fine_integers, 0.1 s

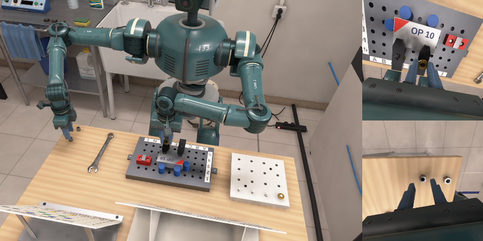R 337 -444 28, 1 0 -100, -98 -21 -1, 35. L 347 -31 85, 0 1 -100, 2 -100 -1, 21. Base. Camera 1059 107 874, -72 -9 -68, -16 99 5
33657,-44418,2827,-24454,19700,-105,3545,34659,-3090,8544,-31359,-334,31,2135,0,0,0

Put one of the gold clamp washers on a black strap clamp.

33659,-44412,2824,-24456,19699,-101,3545,34659,-3090,7644,-31363,-332,20,0,-3,-1,0
